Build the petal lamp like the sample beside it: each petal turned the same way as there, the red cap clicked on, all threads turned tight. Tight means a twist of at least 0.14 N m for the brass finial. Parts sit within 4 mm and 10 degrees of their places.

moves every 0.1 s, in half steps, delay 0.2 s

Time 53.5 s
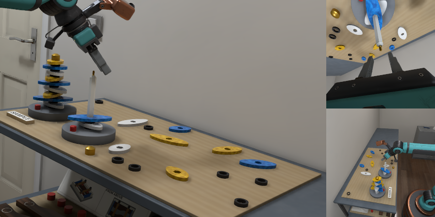C513 R474551569558579520467500594042

R629520486501490497500
R625524472501488497500
R619530459501488497500
R612534445501488497500
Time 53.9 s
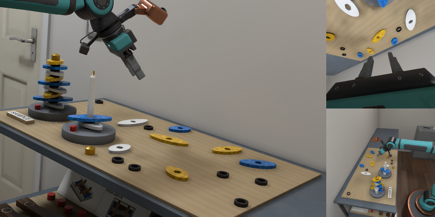C513 R497554568557579524461500592042

R607540434501490497500
R603542427501490497500
R599542425502490499500
R597542426502490499500
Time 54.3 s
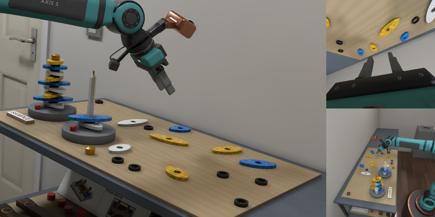C513 R517561557556578529454500589042

R599542425501490497500
R599542425499490498500
R599542425499490498500
R597544426500490500500
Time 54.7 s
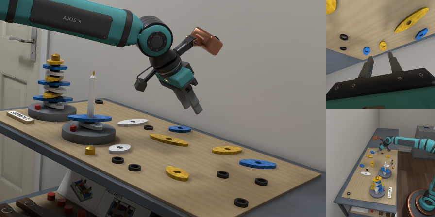C513 R532568546554577532449500586042

R597542426501490497500
R597542426501490497500
R597542426501490497500
R597542426502490499500
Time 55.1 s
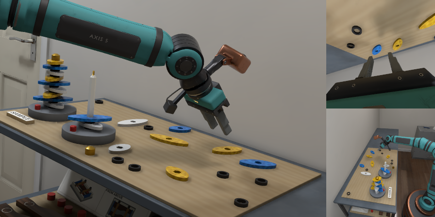C513 R550576533552577536443500583042

R596540427500490500500
R582534438499492498500
R564526452499494498500
R537514472501496497500
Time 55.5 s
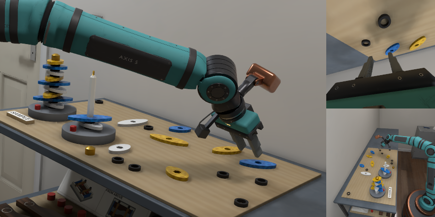C513 R567584520550577540438499579042

hold
hold
hold
hold
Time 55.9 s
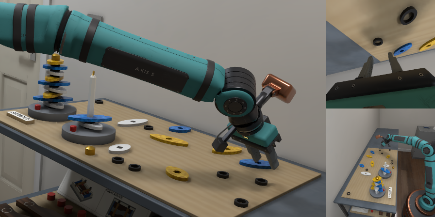C513 R574587514550576541436500577042

hold
hold
R497496502
hold
hold
R497496502
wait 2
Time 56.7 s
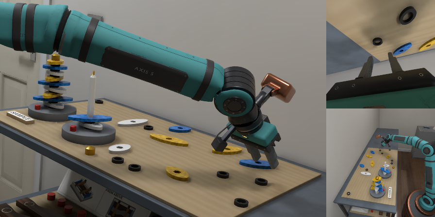C513 R574587515550576541436500577042

R500526500
R500556500
R500572500
R497560499
R497530499
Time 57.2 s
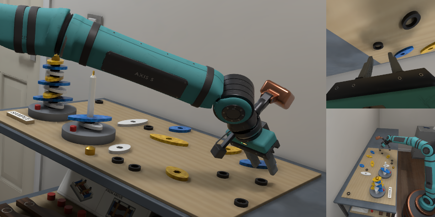C513 R574593515550576541436500577042

R497510499
hold
hold
R498500501498500501476
hold
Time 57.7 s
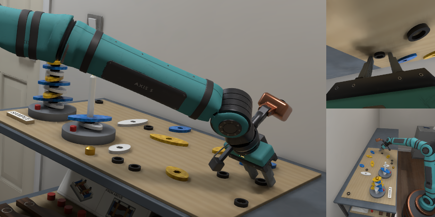C513 R574599515550576541436500577042

hold
hold
R498484501500500500500
R494454502500498500500
R479420508500494500500
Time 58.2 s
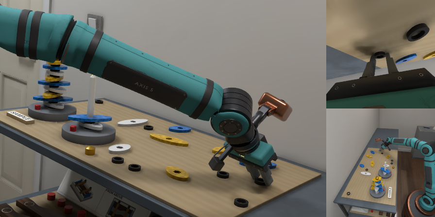C513 R574599515550577541436500577028

R458394520500486500500
R441382531500480500500
R432380534500476500500
R428382536500474500500
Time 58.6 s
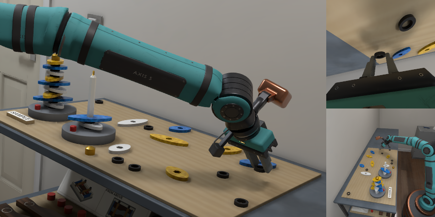C513 R570586517547577543433500574028

R426382536502474499500
R425382539502474499500
R424382537500474500500
R422386538500472500500
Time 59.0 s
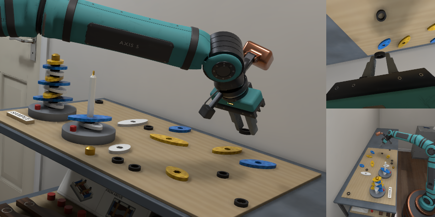C513 R558565523541577550422500563028

R417392541501470502500
R406406546501466502500
R393422552501462502500
R380446558500458500500
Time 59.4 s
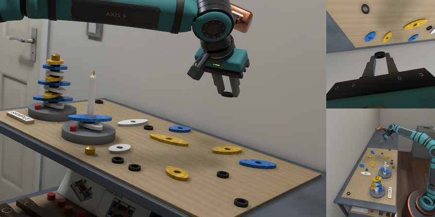C513 R544546530532577556413500549028

R372468560500456500500
R368484561501454502500
R366492562501454502500
R366498562501452502500
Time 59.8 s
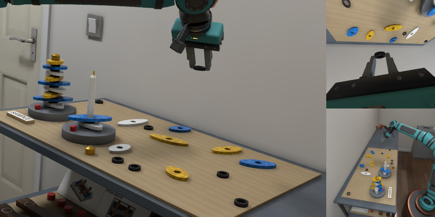C513 R527537539519577561404501529028

R365498563501452502500
R366500562501452502500
R365500560501454502500
R365500560500454500500
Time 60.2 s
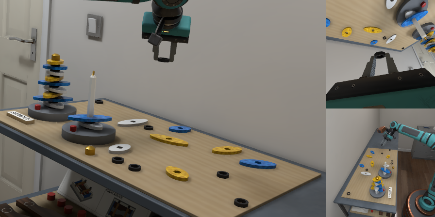C513 R501536551499576564400501497028

R364500558498454501500
R369506558498452501500
R370518557499454503500
R391542548501460502500
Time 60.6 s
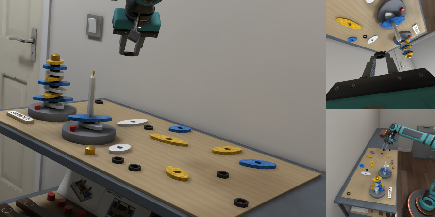C513 R481536560484577562404501473028

R423570532501474502500
R458584515501486502500
R483582506
R494556502500498500500
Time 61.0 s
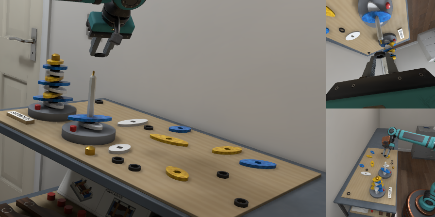C513 R461543569469577556413501451028

R497528499
R499508498
hold
hold
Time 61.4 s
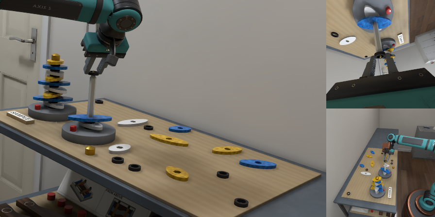C513 R459554570467577555414500449028

hold
hold
R499498498
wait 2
R498502497
R498506497
R499508498
R497506499
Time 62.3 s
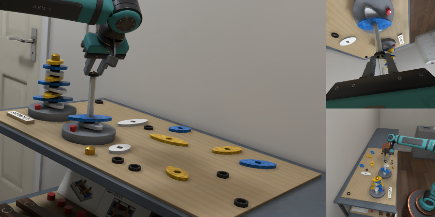C513 R459555570467577555414500449028

R497504499
hold
hold
hold
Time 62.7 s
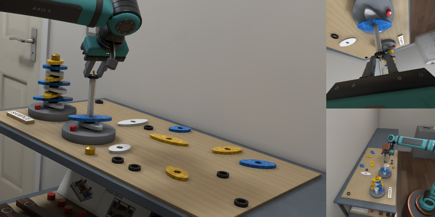C513 R459556570467577555414500449028

R499528498
R499562498
R500594500
R498606501
R497604499
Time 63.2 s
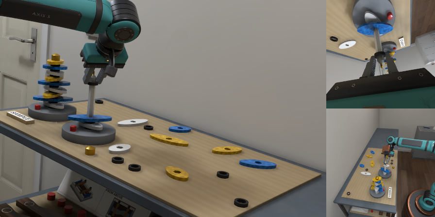C513 R459563570467577555414500449028

R499592498
R498562497
R499534498500500500513
hold
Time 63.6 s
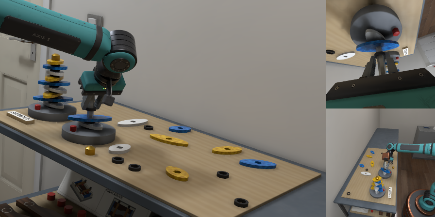C513 R459581570467576555414500449028

hold
hold
R499492498500500500516
R500470496
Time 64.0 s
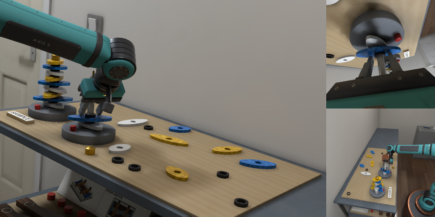C513 R459583570467576555414500449041

R504444488500498500500
R517424463500496500500
R536422441500492500500
R567438438500484500500
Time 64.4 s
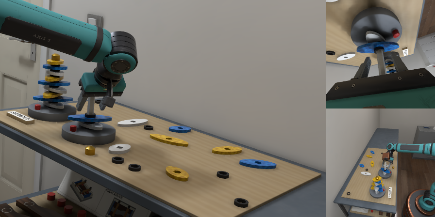C513 R460578569467576555415500448057

R591462453500476500500
R606496487500470500500
R607522519498468501500
R602540541498468501500
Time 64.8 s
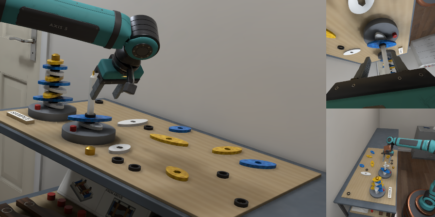C513 R475568559460576551422500438057

R600548552500468500500
R598550553500468500500
R598548553500468500500
R598548553500468500500
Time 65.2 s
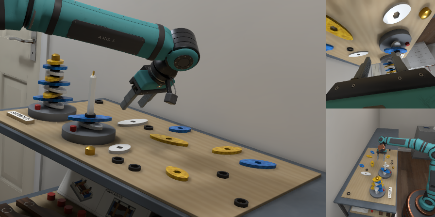C513 R491575566452576543434500425057

R596548553500470500500
R583542544502474499500
R565532534502480499500
R536516520502488499500
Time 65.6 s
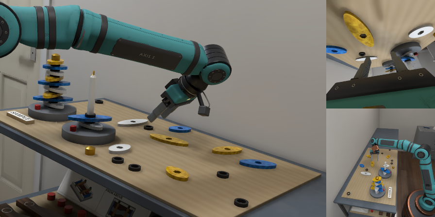C513 R509584575444576532449500414057

hold
hold
hold
R498498501
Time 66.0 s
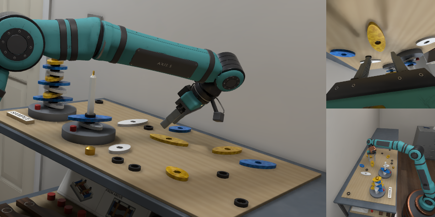C513 R515587578442576529456500410057

hold
hold
hold
R498496501
hold
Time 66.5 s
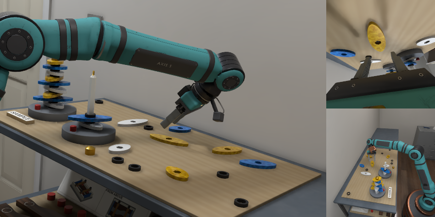C513 R515587578442576529456500410057

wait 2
R497528499
R499556498
R499572498
R500560500
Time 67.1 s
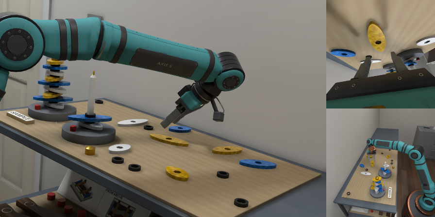C513 R515588578442576529455501410057

R497532499
R497510499
R497500499499500498477
hold
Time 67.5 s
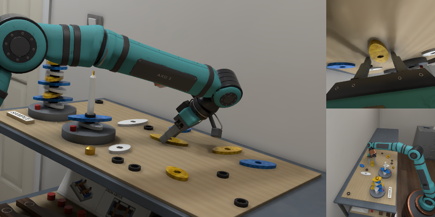C513 R516599578442576529455500410057

R498500501
R498500501500500500500
R498496501
R493472500500502500500
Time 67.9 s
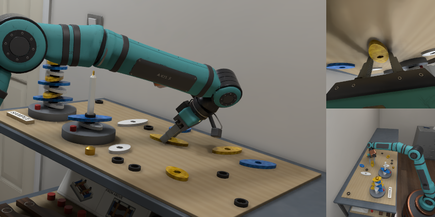C513 R516599578442577529455500410044

R485442498500504500500
R459412495500514500500
R435400492502522499500
R416398487500528500500
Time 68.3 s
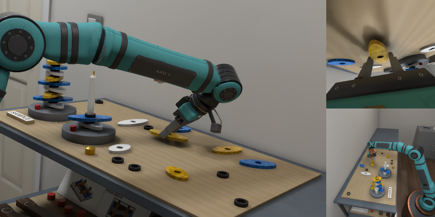C513 R513591578443576530453500412044

R409398487502530499500
R408402486500532500500
R406404487500534500500
R408404486500534500500
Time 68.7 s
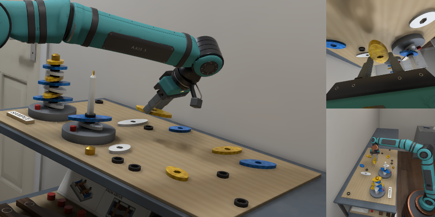C513 R498574576450576540438500422044

R408404486500532500500
R408404486500532500500
R408404486502532499500
R409406484502536499500
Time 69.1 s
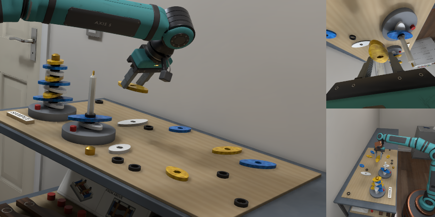C513 R482557574459577549423500436044

R412412485502538499500
R423430487500542500500
R440454491500544500500
R461480494500546500500
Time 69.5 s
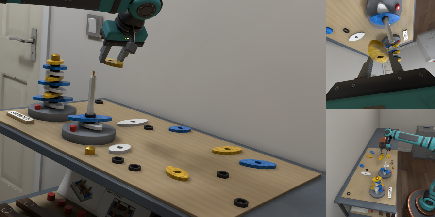C513 R467542571471577557411500455044

R478500495502546499500
R488514496502546499500
R493520497502546499500
R493522497500548500500
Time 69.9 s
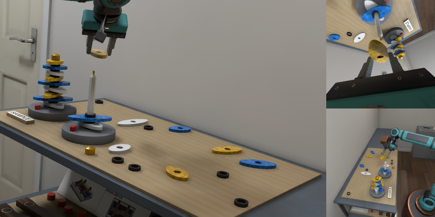C513 R462541571486577563402500478044

R493522497500546500500
R493530497499544498500
R495538496501538497500
R495546496501526497500
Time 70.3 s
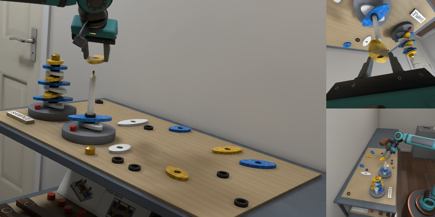C513 R461545571504576564400499507044

R498548497
R499536498
hold
hold
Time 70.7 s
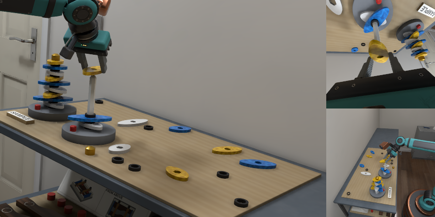C513 R461554570514576563402500521044

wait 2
R499496498498500501500
hold
R499500498
R499502498
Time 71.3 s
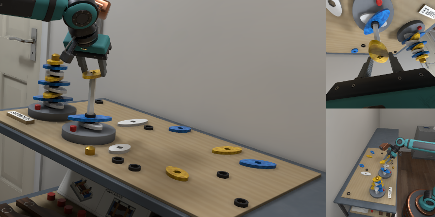C513 R461555570514577563402500521044

R497506499
R497506499
hold
R499502498
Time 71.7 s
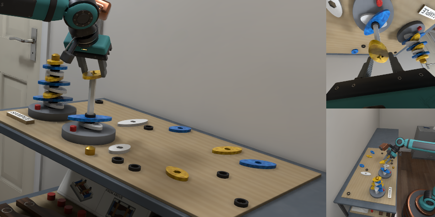C513 R461555570514577563402500521044

hold
hold
R499500498
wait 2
R498498501
R497498499
hold
R496498498
R498500497
R500500496
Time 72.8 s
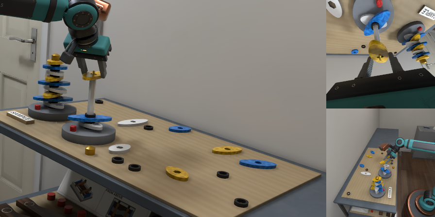C513 R461556570514577563402500521044

R502498499
hold
R498498501
hold
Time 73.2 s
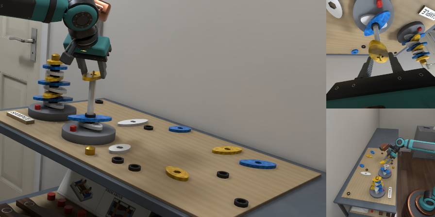C513 R461556570514577563402500521044

R497500499
hold
hold
hold
hold
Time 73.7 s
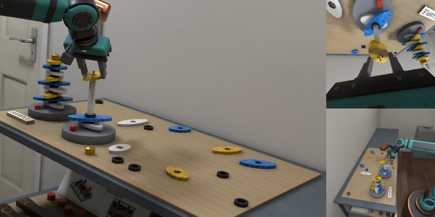C513 R461556570514577563402500521044

hold
R498498497
hold
R498498497
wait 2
R499526498
R499556498
R499588498
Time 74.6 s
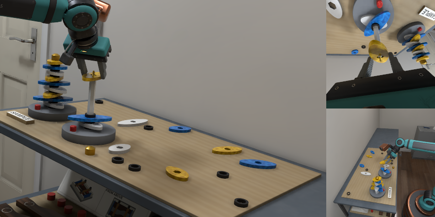C513 R461556570514577563402500521044

R499598498
R497596499
R496586498
R496558498
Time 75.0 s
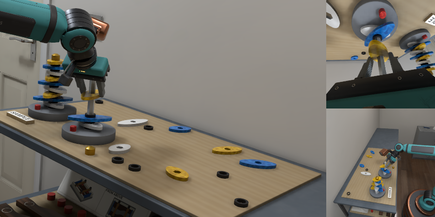C513 R461573570514577563402500521044

R499530498500500500514
R499508498
hold
hold
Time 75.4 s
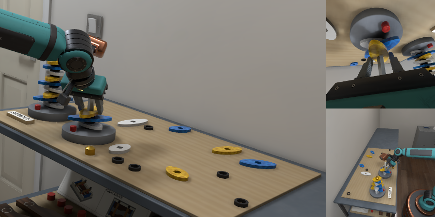C513 R461581570514577563402500521056

R497494495
R494478475
R490458452
R489430427
R493412414500502500484
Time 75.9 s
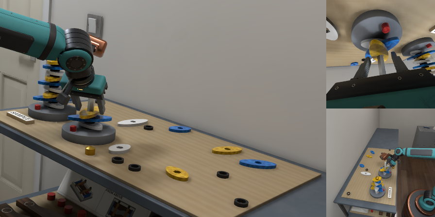C513 R460580568514577563402500521058

R515400419
R541400426500504500500
R573426429498506501500
R595456425498508501500
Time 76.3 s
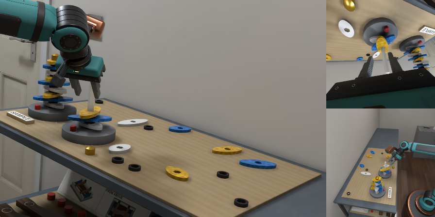C513 R462562552514576563403500522042

R606492420497510499500
R609516418497510499500
R608532417497510499500
R609540418498510501500
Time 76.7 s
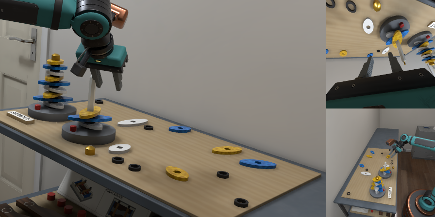C513 R477558541517577562404500527042

R607540419500510500500
R607542419499510498500
R607540419497510499500
R607540419497510499500
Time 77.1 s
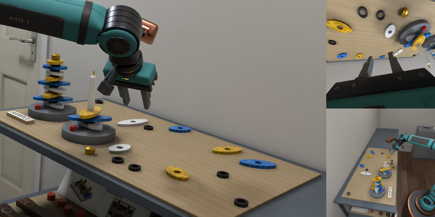C513 R498565525520577560406499533042

R606540420497510499500
R606540420497510499500
R605540419497510499500
R606538420497510499500
